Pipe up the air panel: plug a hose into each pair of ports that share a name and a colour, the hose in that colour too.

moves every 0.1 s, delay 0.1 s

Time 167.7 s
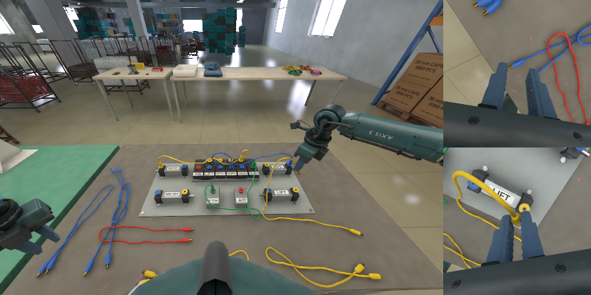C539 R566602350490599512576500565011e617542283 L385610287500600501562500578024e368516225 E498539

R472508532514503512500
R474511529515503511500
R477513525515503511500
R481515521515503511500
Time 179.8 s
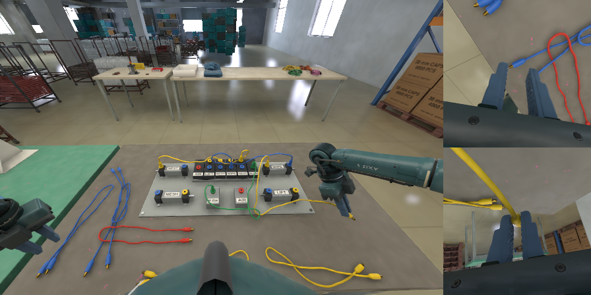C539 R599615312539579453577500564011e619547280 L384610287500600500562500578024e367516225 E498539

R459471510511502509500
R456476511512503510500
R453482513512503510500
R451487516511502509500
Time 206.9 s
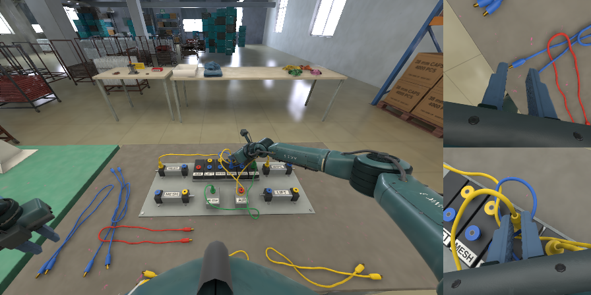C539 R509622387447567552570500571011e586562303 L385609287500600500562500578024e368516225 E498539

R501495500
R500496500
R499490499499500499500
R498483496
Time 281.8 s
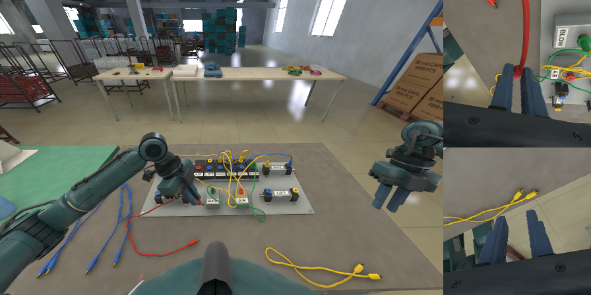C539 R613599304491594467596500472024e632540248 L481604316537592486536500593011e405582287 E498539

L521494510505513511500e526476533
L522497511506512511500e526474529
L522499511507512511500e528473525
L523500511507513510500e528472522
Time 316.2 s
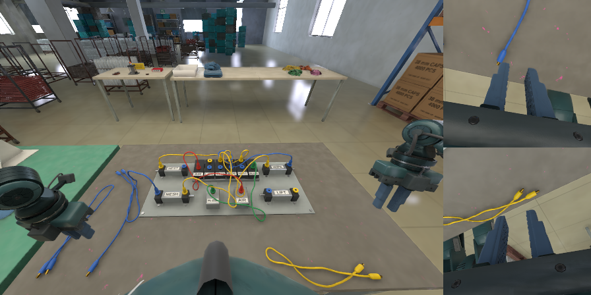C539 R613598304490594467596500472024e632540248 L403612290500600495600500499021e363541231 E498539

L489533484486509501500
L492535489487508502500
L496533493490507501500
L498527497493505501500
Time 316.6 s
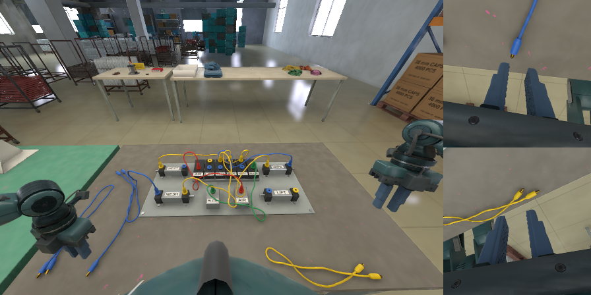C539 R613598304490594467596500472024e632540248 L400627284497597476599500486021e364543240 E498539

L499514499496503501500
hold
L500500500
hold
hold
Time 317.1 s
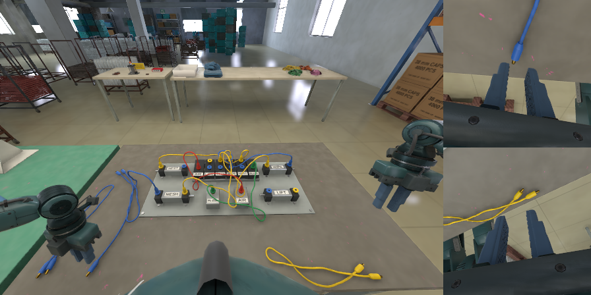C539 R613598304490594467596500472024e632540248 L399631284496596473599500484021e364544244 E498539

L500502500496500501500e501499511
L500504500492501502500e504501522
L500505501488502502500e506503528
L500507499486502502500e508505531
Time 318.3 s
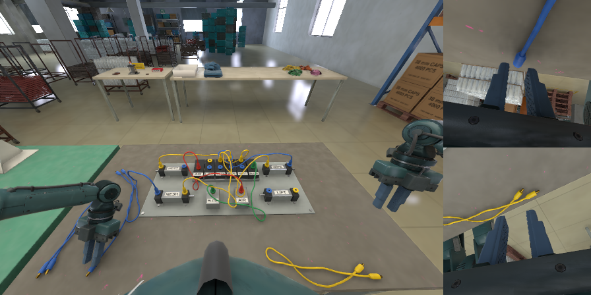C539 R613598304490594467596500472024e632540248 L399640283484571431597500477021e376552274 E498539

L500511499
L499507497
L499503498
L500501499
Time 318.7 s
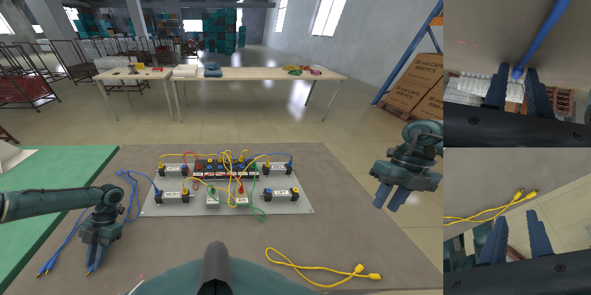C539 R613598304490594467596500472024e632540248 L399643282484570431597500477021e377554274 E498539

L500501500500500500479
hold
hold
hold
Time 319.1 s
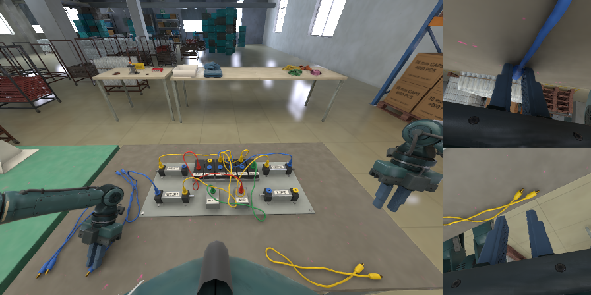C539 R613598304490594467596500472024e632540248 L399643282484570431597500477012e377554274 E498539

hold
hold
hold
L501487500
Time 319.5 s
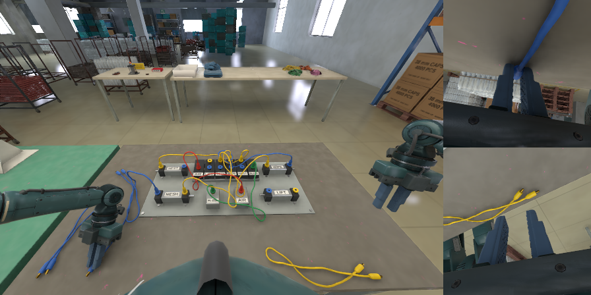C539 R613598304490594467596500472024e632540248 L399643282484570431597500477010e377554274 E498539

L502473502
L504461505501499500500e492481492
L507455508501500500500e493479493
L511453513505501499500e493480491
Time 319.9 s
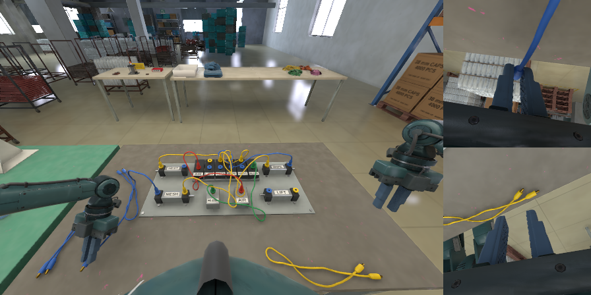C539 R613598304490594467596500472024e632540248 L401628284484572432597500477010e373547271 E498539

L515454518509501498500e494482491
L520459523512502497500e497484496
L524464528514503496500e501487502
L528469532515503496500e505488509
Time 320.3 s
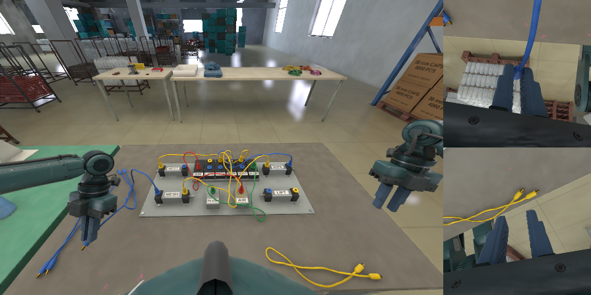C539 R613598304490594467596500472024e632540248 L409610294486583446597500474010e372540269 E498539

L531474534514502496500e507488513
L534480537515502495500e511489518
L537486538515503495500
L539491539514503496500
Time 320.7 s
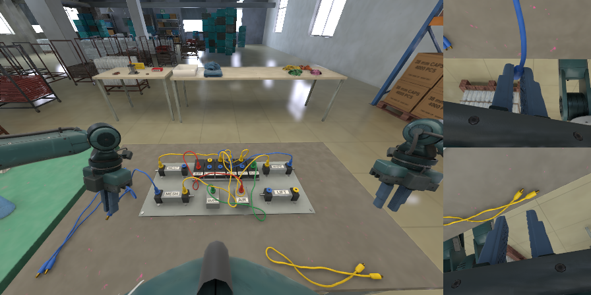C539 R613597304491594467596500472024e632540248 L424600309490594466595500470010e377535276 E498539

L540495539514502496500
L540498537514502495500
L540499536514502495500
L542500536514502495500e524498524
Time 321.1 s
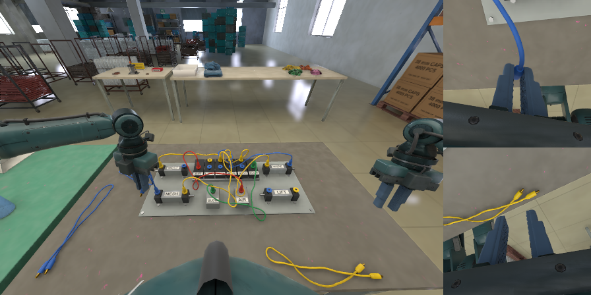C539 R613597304491594467596500472024e632540248 L441598326495599486594500467010e386534287 E498539

L543500536513502495500e525497523
L544500535514503495500
L545501533514503495500
L545503532514503494500
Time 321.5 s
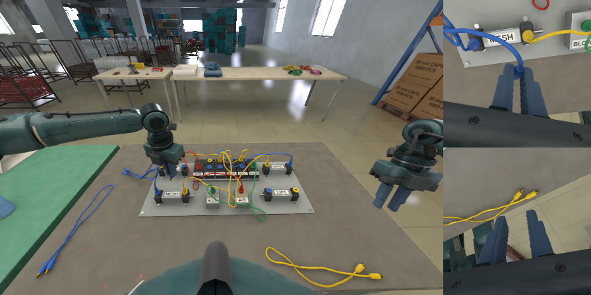C539 R613598304491594467596500472024e632540248 L460598341502600506593500464010e397534297 E498539

L545504531514502494500
L546505531514502494500e528503516
L546507530515503494500
L545510529516503493500
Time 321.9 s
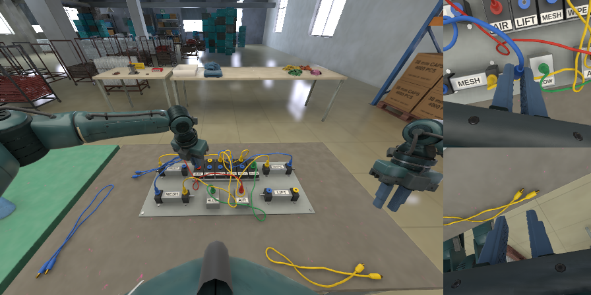C539 R613598304491594467596500472024e632540248 L481601354511596526592500460010e409537304 E498539

L544514527517503493500
L540516524517503493500
L535518521517503492500
L526519516516503492500
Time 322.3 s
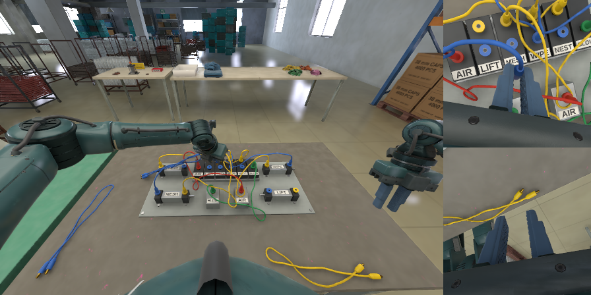C539 R613598304490594467596500472024e632540248 L498607364523585547590500457010e419544307 E498539

L518520511515503493500
L511518506513502494500
L505515503509502495500
L501508501505501497500
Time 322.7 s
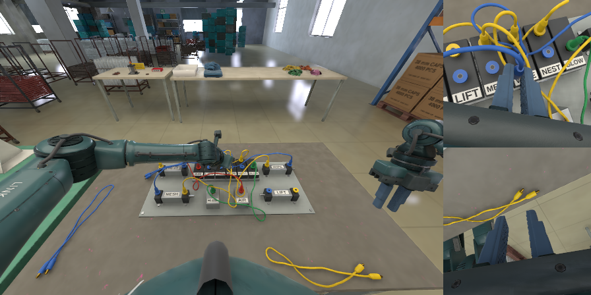C539 R613598304490594467596500472024e632540248 L504615368532572561588500453010e420553307 E498539

hold
hold
L500500500
hold
L502499503496500503500
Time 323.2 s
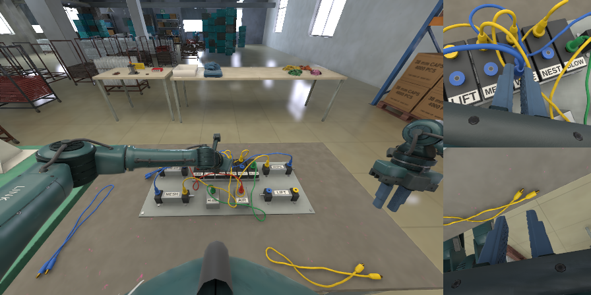C539 R613598304490594467596500472024e632540248 L504615368533571562588500453010e420554306 E498539

L503498505491500505500
L504497507488500507500
L504497508486500508500
L505498509484500508500
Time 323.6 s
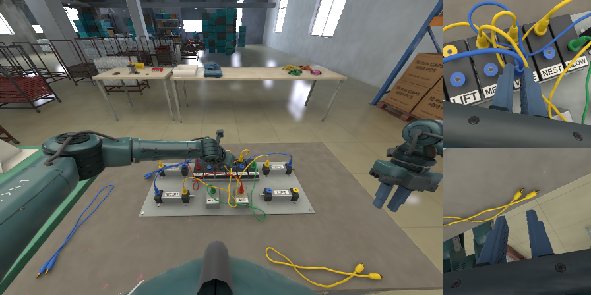C539 R613598304491594467596500472024e632540248 L506615370527581551588501453010e428549309 E498539

L505498509484500508500
L505499508484500508500
L505500508485500508500
L505501507487500507500
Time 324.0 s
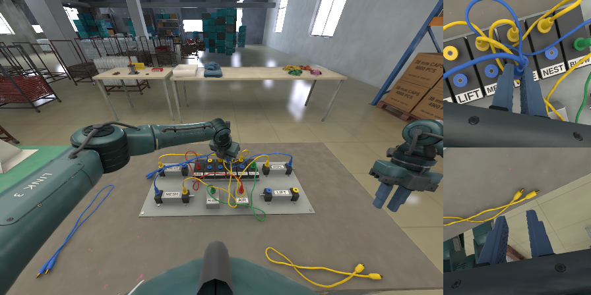C539 R613598304491594467596500472024e632540248 L508614374516594530588500453010e445548310 E498539

L504501506488500507500
L503500505490500506500
L501500502494500504500
hold
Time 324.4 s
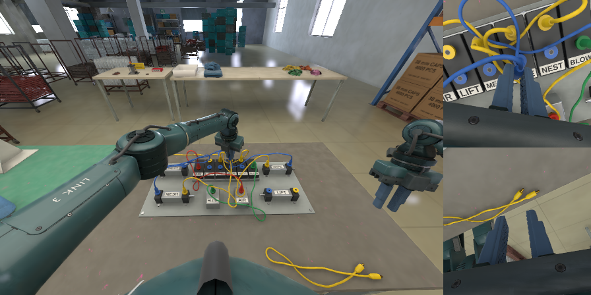C539 R613598304491594467596500472024e632540248 L510614376508599513588499453010e466550306 E498539

hold
hold
L500500501
hold
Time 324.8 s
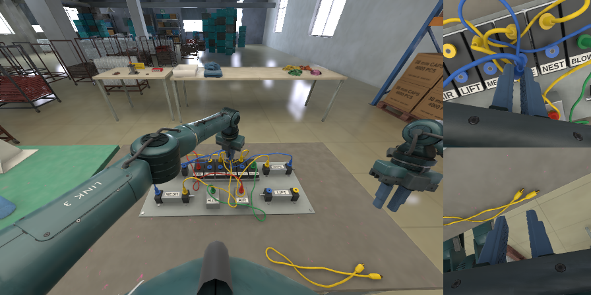C539 R613598304490594467596500472024e632540248 L509615376507599513588500453010e467550306 E498539

hold
L499497502502500499500
L498492502506500497500
L495489501508500495500
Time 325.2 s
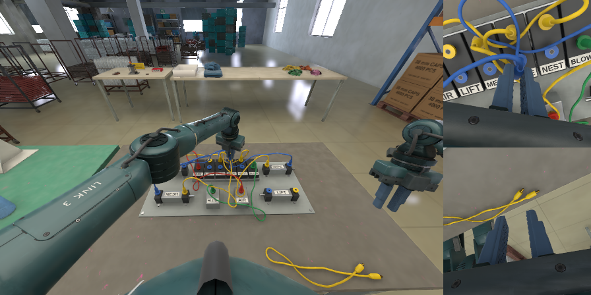C539 R613598304490594467596500472024e632540248 L509614376507599515588501453010e460549308 E498539

L491489499511500494500
L487489498514500493500
L485492496515501492500
L484496496515501491500
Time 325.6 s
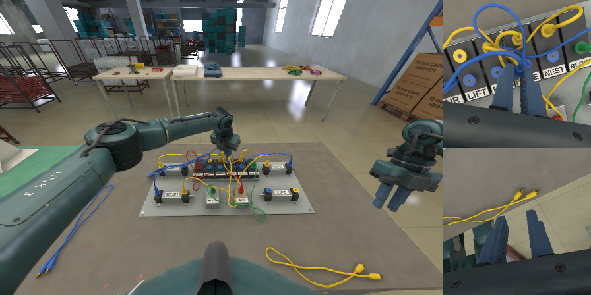C539 R613598304490594467596500472024e632540248 L505609376516593533589501454010e436545310 E498539

L487503497516500491500
L490508498516500491500
L493512498515501492500
L495515500513501492500
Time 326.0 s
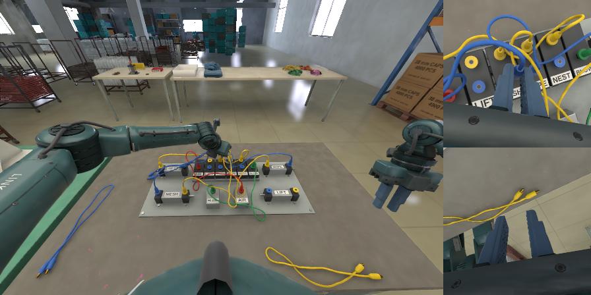C539 R613598304490594467596500472024e632540248 L499610375528579554588500453010e420548307 E498539

L497521500508500495500e490517494
L498524499
L500521499
L500515500
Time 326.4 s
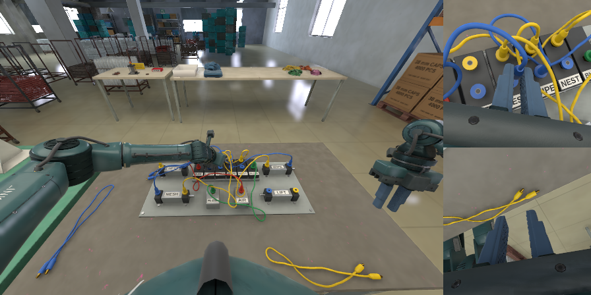C539 R613598304490594467596500472024e632540248 L498619375533572561588500453010e419555306 E498539

L500508500
L499503501
hold
L500500500
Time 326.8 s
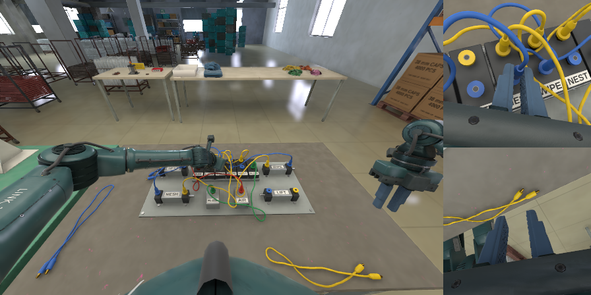C539 R613598304490594467596500472024e632540248 L498622375533572561588500453010e419556306 E498539

hold
L500502500
L499504500
L499506500
L500506500
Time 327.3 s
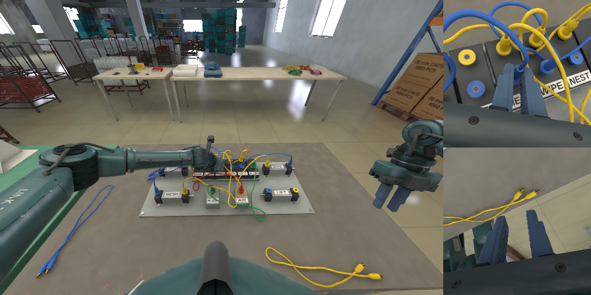C539 R613598304490594467596500472024e632540248 L498623375533572561588500453010e419557305 E498539

L500509500
L500513500
L500513499
hold
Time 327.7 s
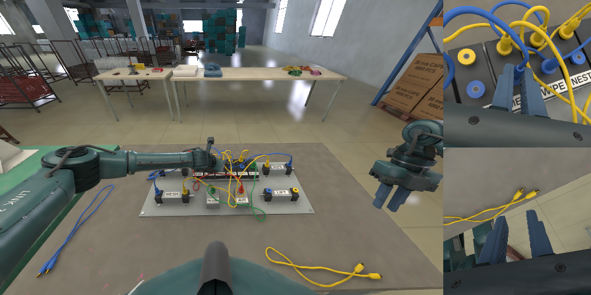C539 R613598305490594468596500472024e632540249 L498625376533571562588500453010e420559306 E498539

hold
L500514500
L500519500
L500523500499500501500
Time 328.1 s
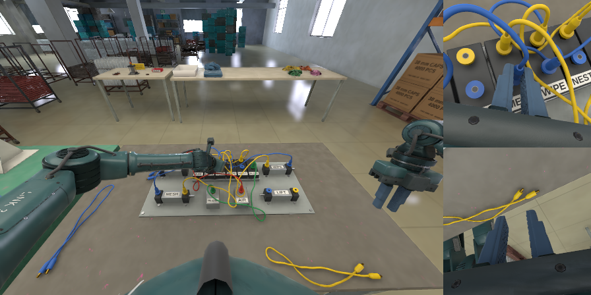C539 R613598305490594468596500472024e632540249 L498625376533570563588500453011e420559306 E498539

L500526500
L499526500495500502500
L499526500492500504500
L500526501490500505500
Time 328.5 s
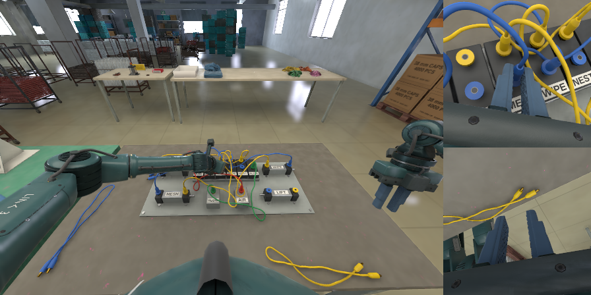C539 R613598305491594468596500472024e632541250 L498625377534569564588500453011e420560306 E498539

L500525501490499505500
L500518501495499503500
L499511500500499500500
L499506500501500499500
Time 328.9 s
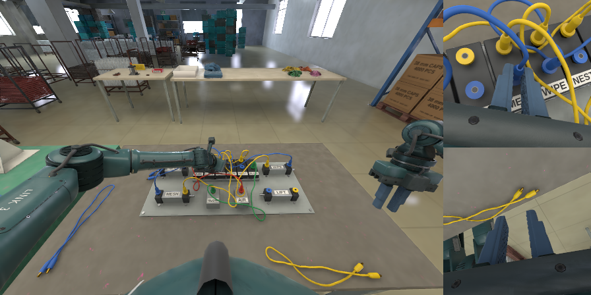C539 R613598305491594468596500472024e632540249 L498625376532572561588500453011e421558306 E498539

L500503500500500499500
L500503500500500500500
hold
hold
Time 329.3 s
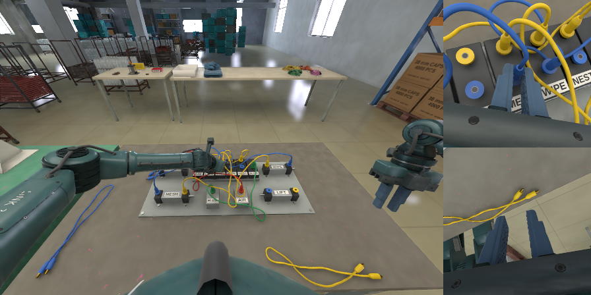C539 R613598305490594467596500472024e632540248 L498625376533571562588500453011e420559305 E498539

L500509500501500501500
L501516500502500502500
L500522500502500499500
L499527500500500497500
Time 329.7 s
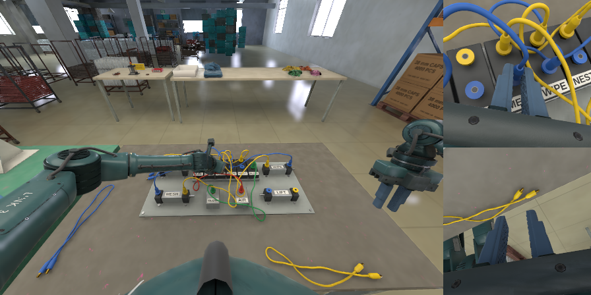C539 R613598305490594468596500472024e632540249 L498625377533568565588502453011e420562305 E498539

L499528500495500497500
L498528500490499499500
L499527500489499504500
L500527501491499508500
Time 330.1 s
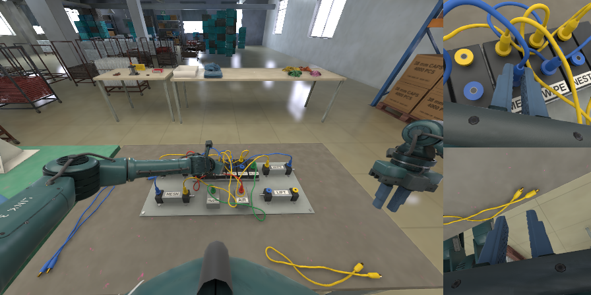C539 R613598305491594468596500472024e632541250 L498626377537566565588497452011e419561306 E498539

L500527500496499508500
L500524499500500506500
L500515499500500501500
L499505500498500497500
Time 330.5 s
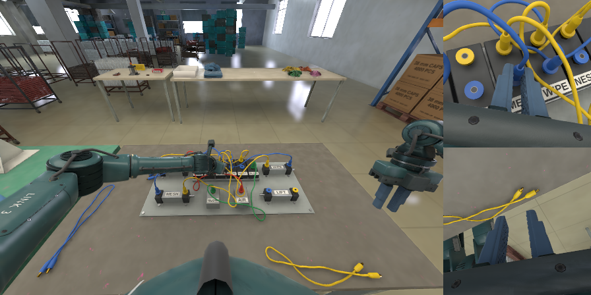C539 R613598305491594468596500472024e632540249 L498626376533567567588504453011e420561305 E498539

L500501500
L500501500
hold
hold
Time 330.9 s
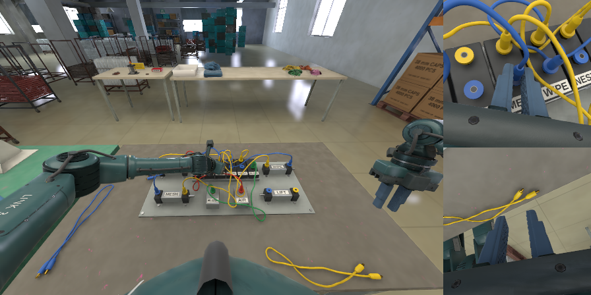C539 R613598305490594467596500472024e632540248 L498626376534567565588500453011e419561304 E498539

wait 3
L499502499
hold
L499502499499500500500
hold
hold
L499501499
L499500499500500500500
hold
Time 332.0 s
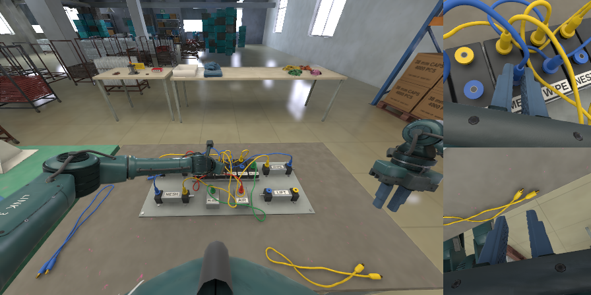C539 R613598304490594467596500472024e632540248 L498626375535567565588500453011e419561304 E498539

hold
L499502500
L499503500499500500513
hold
L500503500
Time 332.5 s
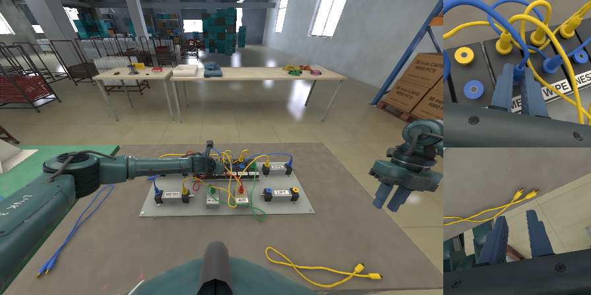C539 R613598305490594467596500472024e632540248 L498627375535568565588500453017e419561304 E498539

hold
L500499500
L499495498
L497490495
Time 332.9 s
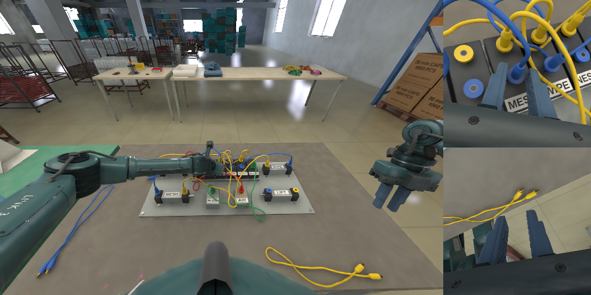C539 R613598304490594467596500472024e632540248 L498627375535568565588500453024e418561304 E498539

L496484492e490488500
L495477491500499500540
L493467494498497501540
L490460498496494502540
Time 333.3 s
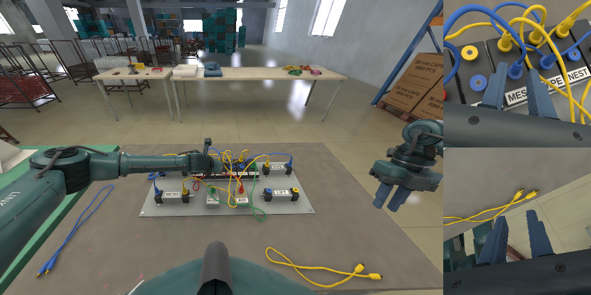C539 R613598304490594467596500472024e632540248 L496619372534568565589500454033e414554304 E498539

L482456499494491503540
L473458497493490503540
L463465497493490503540
L456471497492490503540
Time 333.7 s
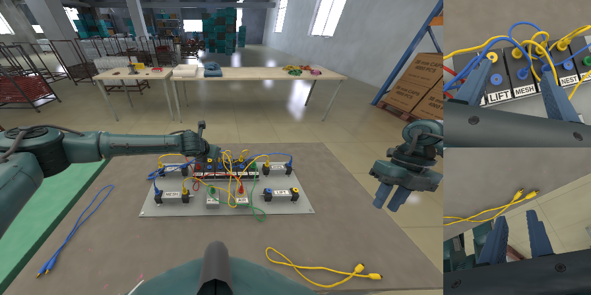C539 R613598304490594467596500472024e632540248 L486600371523574563594500466069e407541303 E498539

L451477496492490502534
L448481495493490502500
L448484495493491502500
L448484496493491501500
